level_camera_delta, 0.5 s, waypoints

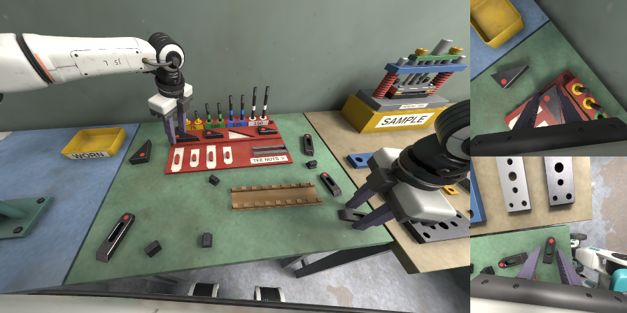R 294 376 150, 0 100 0, -17 0 -99, 42. L -201 356 422, -20 98 8, 39 0 92, 46. Base. Head 3 48. Camera 393, 0 74 67, 100 0 0

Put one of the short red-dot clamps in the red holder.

R500500500500500500458 L500499500500499499490 E499500
